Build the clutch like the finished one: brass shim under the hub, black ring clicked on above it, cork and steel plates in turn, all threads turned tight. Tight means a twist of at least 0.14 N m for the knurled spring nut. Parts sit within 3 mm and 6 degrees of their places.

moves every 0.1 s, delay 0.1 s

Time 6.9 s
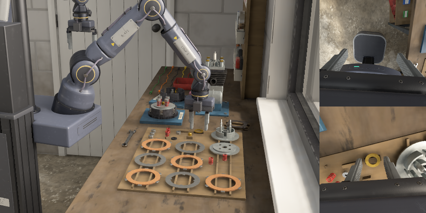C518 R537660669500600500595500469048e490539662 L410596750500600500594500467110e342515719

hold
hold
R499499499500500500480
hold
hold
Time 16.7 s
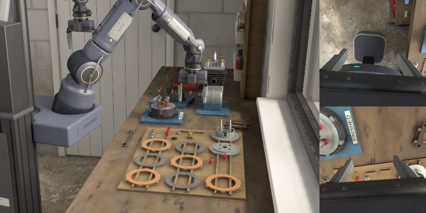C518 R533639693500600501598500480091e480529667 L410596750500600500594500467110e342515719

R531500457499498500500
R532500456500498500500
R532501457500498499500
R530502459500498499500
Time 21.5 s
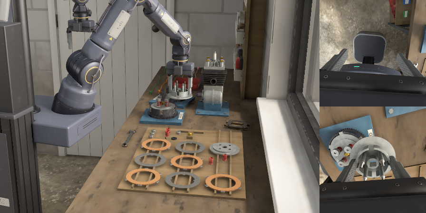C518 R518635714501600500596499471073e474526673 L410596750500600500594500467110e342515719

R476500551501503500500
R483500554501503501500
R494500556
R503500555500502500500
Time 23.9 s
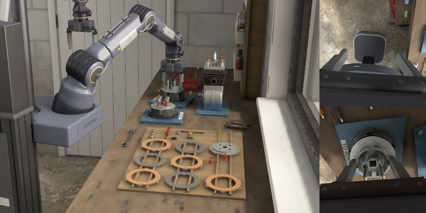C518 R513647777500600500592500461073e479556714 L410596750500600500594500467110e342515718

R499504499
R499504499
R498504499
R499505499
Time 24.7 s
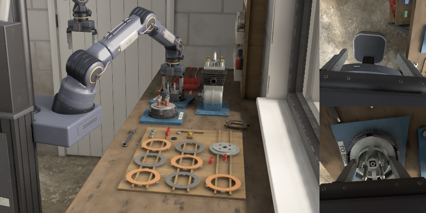C518 R513652777500600500592500461073e479558715 L410596750500600500594500467110e342515718

R499504499500503500500
R499503500
R499501500
R499500500500501500500
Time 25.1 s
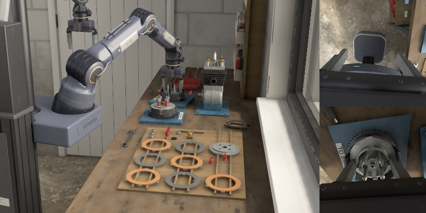C518 R513655777500600500591500458073e480559716 L410596750500600500594500467110e342515718

hold
hold
R499499500
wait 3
R499499500500500500510
R499499500500500500507
hold
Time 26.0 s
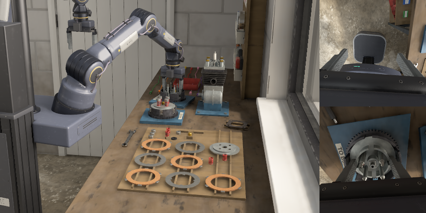C518 R513655777500600500591500458073e479559716 L410596750500600500594500467110e342515718

hold
hold
hold
hold
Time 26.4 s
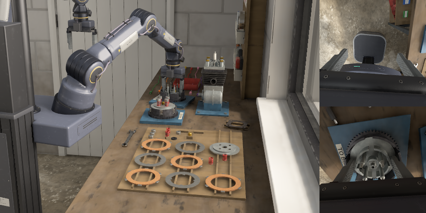C518 R513655777500600500591500458080e480560716 L410596750500600500594500467110e342515718

hold
R499490499
R499479499
R499466499
R497459497500500499460
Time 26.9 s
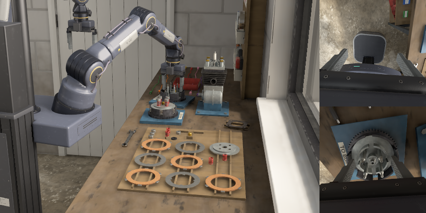C518 R513649777500600500591500458080e479557715 L410596750500600500594500467110e342515718

R488466482500501500460
R480479465500503500460
R475489455500504500460
R475495451500504500472
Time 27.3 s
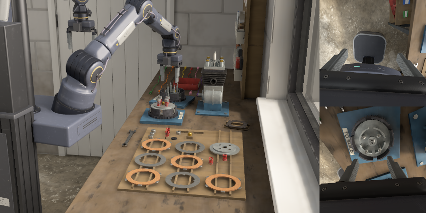C518 R508637768500600500589500455056e476545707 L410596750500600500594500467110e342515718

R482500449500505500500
R490501446499505500500
R497501444499505500500
R502501445500505501500
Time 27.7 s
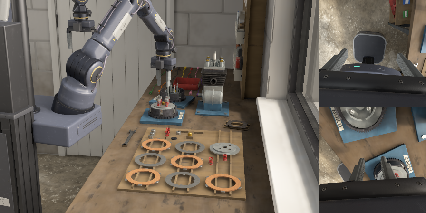C518 R502637746501600500586499449035e472531692 L410596750500600500594500467110e342515718

R503501445500505501500
R504501445499505500500
R505501445499505500500
R505501445500505500500
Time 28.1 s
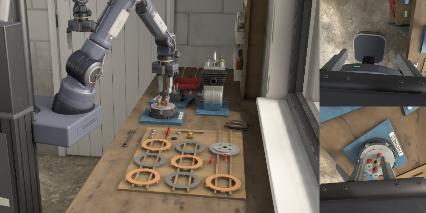C518 R504638722500600500582500443035e471525679 L410596750500600500594500467110e342515719

R505501446500505500500
R505502445500505500500
R505504446499505500500
R505505446499505500500
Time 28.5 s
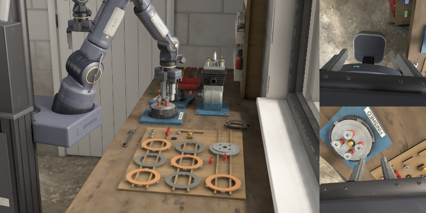C518 R507639699500600501578500437035e468521667 L410596750500600500594500467110e342515719

R505506445500505500500
R505507445500505500500
R505509446500505500500
R505511446499505500500
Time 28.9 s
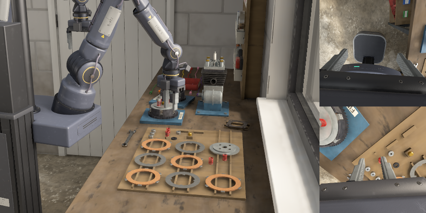C518 R509642676500600500573500431035e466520660 L410596750500600500594500467110e342515719

R504516450499504500500
R504522452500504499500
R503525466500503499500
R502524479500502500500
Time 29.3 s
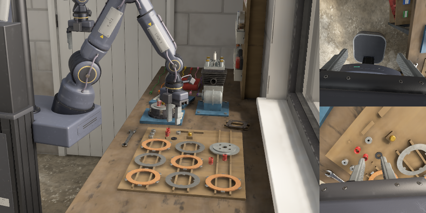C518 R512650656500600500568500427035e471523658 L410596750500600500594500467110e342515719

R500516491500501500500
R499506497
hold
hold
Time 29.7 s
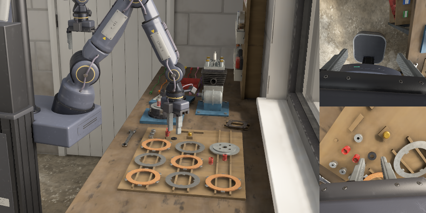C518 R512656652500600500567500426035e478527657 L410596750500600500594500467110e342515719

hold
R499509501
R499517501500501500500
R500517500
R500511500
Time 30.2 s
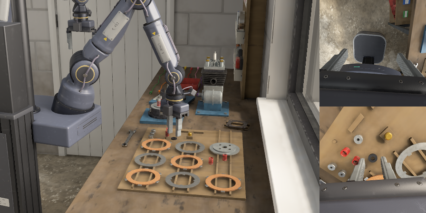C518 R512660653500600500567500426035e481530658 L410596750500600500594500467110e342515719

R499505500
hold
hold
R499499499500500499479
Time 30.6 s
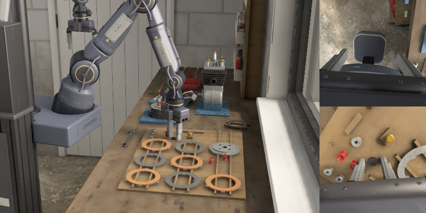C518 R512663653500600500567500425035e483532658 L410596750500600500594500467110e342515719

hold
R498499500500500500500
hold
hold
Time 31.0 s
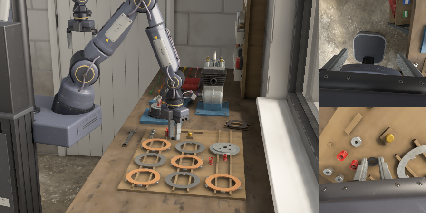C518 R512663653500600500567500425023e483532658 L410596750500600500594500467110e342515719

R499499499
hold
hold
R499499500500500500490
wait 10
R499490499
R499479501
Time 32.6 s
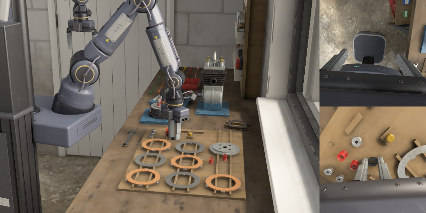C518 R512663653500600500567500425022e483532658 L410596750500600500594500467110e342515719

R498468512500498500500
R496464525500497500500
R494468538500496500500
R493476547500496500500
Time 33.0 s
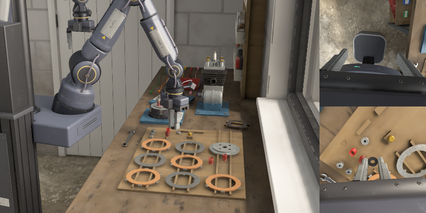C518 R512652658500600500568500427022e474524659 L410596750500600500594500467110e342515719

R493483551500496500500
R494485554500495500500
R493489553500495500500
R493491553501495500500
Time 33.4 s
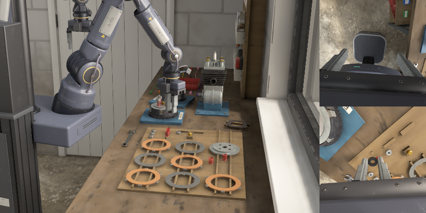C518 R509643680500600499573499432022e467521662 L411596750500600500594500467110e342515719

R492492554501495500500
R492493555500495500500
R493494556500495500500
R493495555501494500500
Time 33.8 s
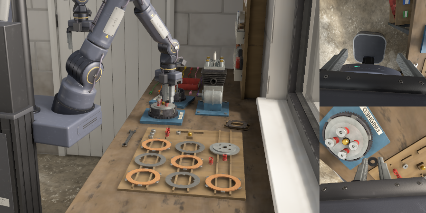C518 R506640702500600499578499437022e468522669 L410596750500600500594500467110e342515719

R493495553501494500500
R493496554501495500500
R493496554500495500500
R494496555500495500500
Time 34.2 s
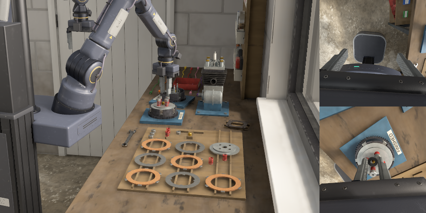C518 R504639726500600500583500444022e470525681 L410596750500600500594500467110e342515718

R495496556501495499500
R499497554501495499500
R505497553501495500500
R512497551500495500500
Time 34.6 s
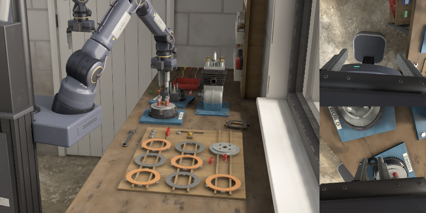C518 R502637750500600500587500450022e471532695 L410596750500600500594500467110e342515718

R519498548500495500500
R522501545501496500500
R520505534501497499500
R513508522501498499500
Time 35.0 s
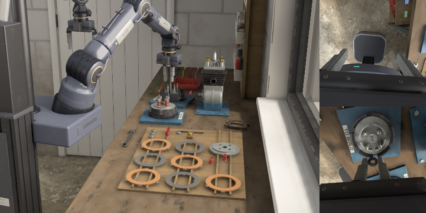C518 R510637771499600499590500456022e474545709 L410596750500600500594500467110e342515718

R506505511
hold
hold
hold
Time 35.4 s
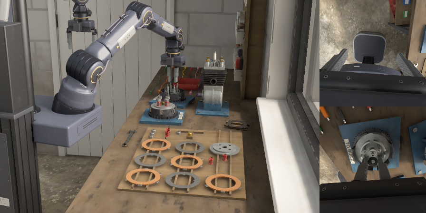C518 R513640777500600500591500458022e476552714 L410596750500600500594500467110e342515718

R499499499
R499501499
R499502499
R499503499500499500500
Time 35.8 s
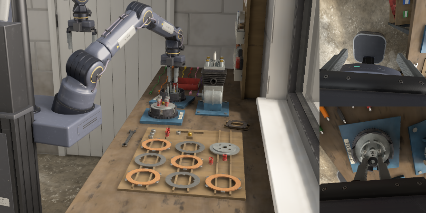C518 R513640777500600500591500458022e476552714 L410596750500600500594500467110e342515718

R499504500
R499505500
R499505499
R499505499
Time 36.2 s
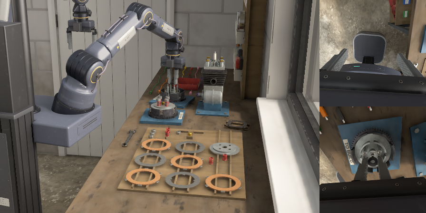C518 R513643777500600500591500459022e476553715 L410596750500600500594500467110e342515718

R499505499
R498505499
R498504499
R499504499
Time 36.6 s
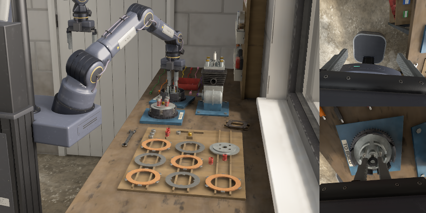C518 R513645777500600500591500458022e477554715 L410596750500600500594500467110e342515718

R499505500
R499505500
R499504500
R499504499
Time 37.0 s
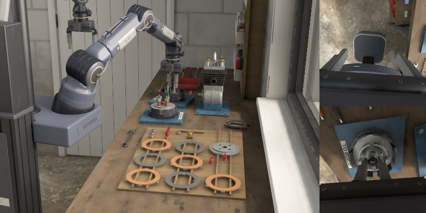C518 R513648777500600500591500458022e477555716 L410596750500600500594500467110e342515718

R499505499
R499505499
R499505499
R499504499
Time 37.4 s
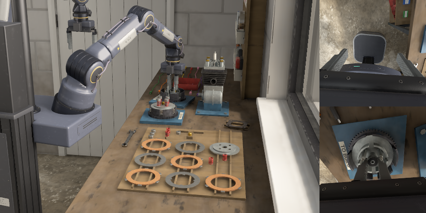C518 R513650777500600500591500458022e477556716 L410596750500600500594500467110e342515718

R499502499
hold
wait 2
R499499500500500500510
R499499500500500500505
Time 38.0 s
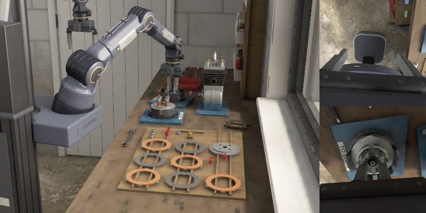C518 R513651777500600500591500458022e477557716 L410596750500600500594500467110e342515718

hold
hold
R499497499
R499495499
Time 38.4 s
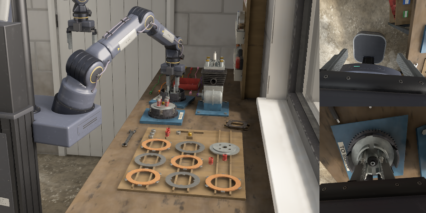C518 R513651777500600500591500458027e478557717 L410596750500600500594500467110e342515718

R499494499
hold
hold
R499499500500500500487
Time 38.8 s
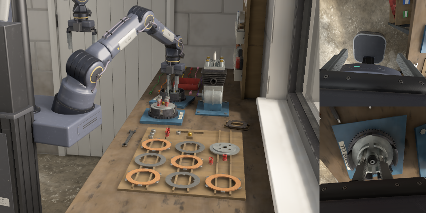C518 R513650777500600500591500458027e477556716 L410596750500600500594500467110e342515718

hold
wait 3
R499500499
R499501499
R499503499
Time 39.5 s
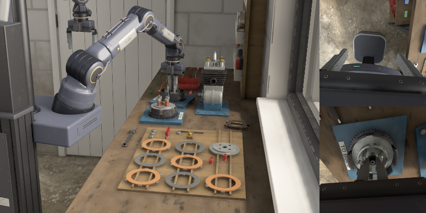C518 R513650777500600500591500458014e477557716 L410596750500600500594500467110e342515718

R499504499
R498505499
R498508498
R498510498
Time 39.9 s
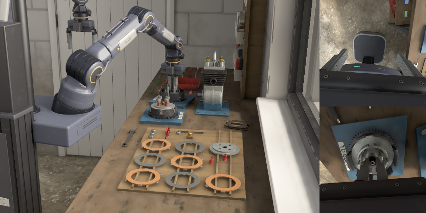C518 R513651777500600500591500458014e478557717 L410596750500600500594500467110e342515718

R498512498
R498514498
R498516498
hold
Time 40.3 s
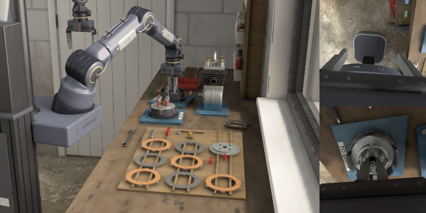C518 R513651777501600501591500458014e478557717 L410596750500600500594500467110e342515719

R500500500500500500500
hold
R499500500500500500500
hold
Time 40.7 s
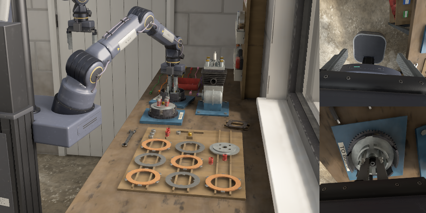C518 R514651778500600500591500458014e477557717 L411596750500600500594500467110e342515719

hold
hold
R498493498
R498485498
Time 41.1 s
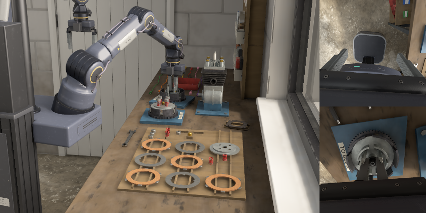C518 R514651778500600500591500458014e477557717 L410596750500600500594500467110e342515718

R499474499
R497468497500500500540
R487471484500499500540
R476480469500498500540
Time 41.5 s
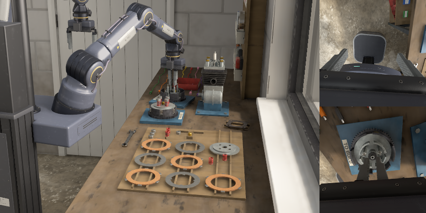C518 R513642777500600500591500458014e476552714 L410596750500600500594500467110e342515718

R472490458500498500540
R475497454499498500540
R482500450499497500540
R488501447500497500540
